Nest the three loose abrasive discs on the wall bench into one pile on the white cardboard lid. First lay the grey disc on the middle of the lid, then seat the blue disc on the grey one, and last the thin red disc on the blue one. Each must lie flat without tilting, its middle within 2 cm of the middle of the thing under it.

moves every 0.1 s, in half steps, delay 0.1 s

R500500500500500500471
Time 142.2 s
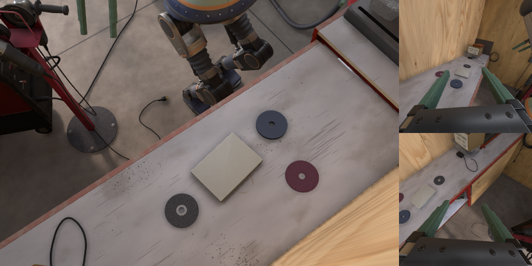C566 R419689406491573433404512526080e493635426 L579699444445507417419472551080e602743546

R503506495507494505500
R508514487516484512500
R514524475527468518500
R521532468538454524500
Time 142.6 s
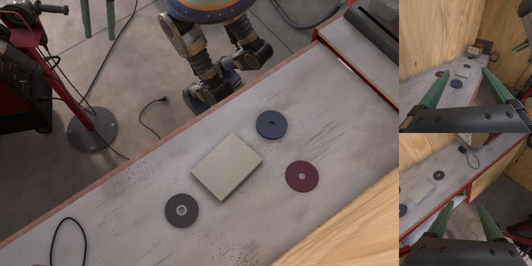C566 R421692403493580440401502514051e495638424 L579699444445507417419472551080e602743546

R523536466543444526500
R523536466544438523500
R521534468542432520500
R521530468539430516500
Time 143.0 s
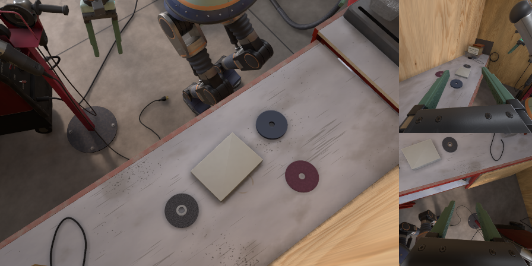C566 R426700396499594467407488467051e499644419 L579699444445507417419472551080e602743546

R521530468534428513500
R521528468532428509500
R519528469527424506500
R519528467523422502500
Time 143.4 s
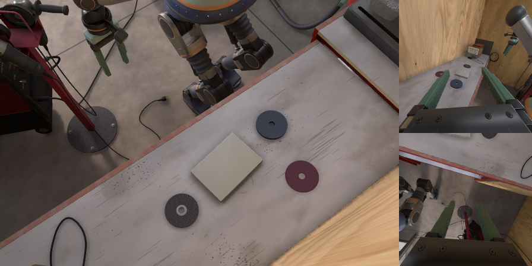C566 R430706389503600492440496420051e498647415 L579700444445507417419472551080e602743546

R519528465516420501500
R518526463510420500500
R518526463502420500500
R518528459496420501500
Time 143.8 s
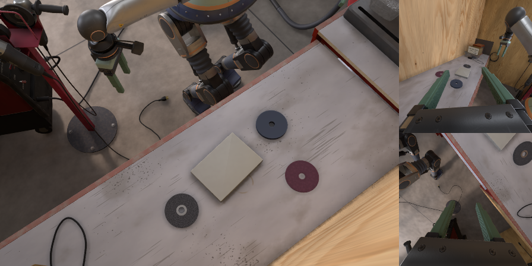C566 R434712381503600503496503400051e495647414 L579699444445507417419472551080e602743546

R516526461491424506500
R512522462487430508500e498476523
R509522466485436510500e462434551
R508522464482434515500e417402578
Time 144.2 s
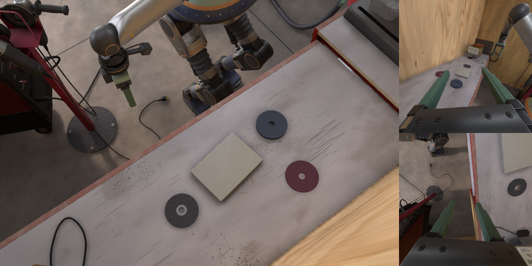C566 R437718372498600495547497412051e492639420 L579700444445507417419472551080e602744546

R510520460477430520500e394410582
R511520454474430526500e397440567
R511520452473430531500e418466546
R511520452473432537500e449484524
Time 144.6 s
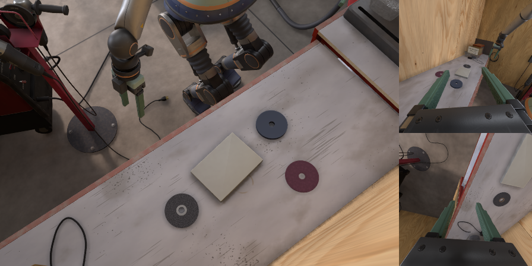C566 R440723363488596473586496449051e471625434 L579699444445506417419472551080e602744546

R511518454476434542500e483496505
R513518455479436548500e517506489
R513518455480438552500e553516475
R513518455485440555500
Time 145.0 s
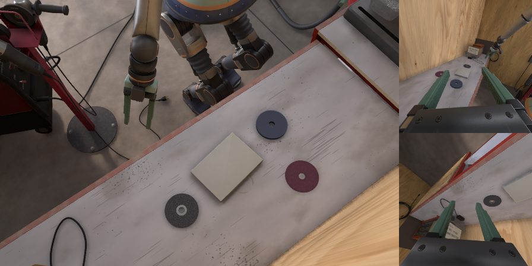C566 R443727353475582449597524493051e474626432 L579699444445507417419472551080e602744546

R513518457491444556500e629556457
R514518459495446558500e653586457
R518520461499446557500e662620464
R518520461503448558500e650648476
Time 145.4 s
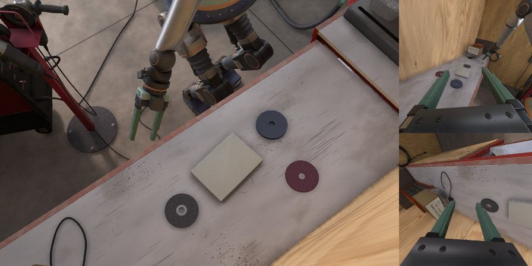C566 R446731344467567434573562527051e505644423 L579699444445507417419472551080e602743546

R520522458508448562500e623666486
R520524458512450561500e590668496
R520526460518448562500e565674502
R520528462522448559500e537670504
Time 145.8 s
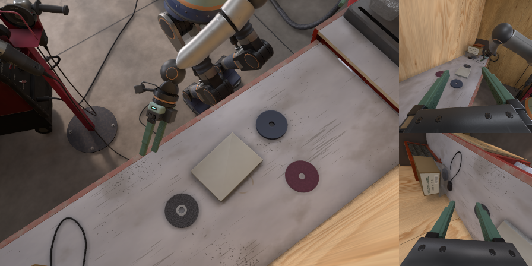C566 R450735336466558426523581553051e525680422 L579699444445507417419472551080e602743546

R518530463523448557500e511664506
R518530463525448555500e486650502
R518532463529446554500e465644499
R516532463530446550500e446632494
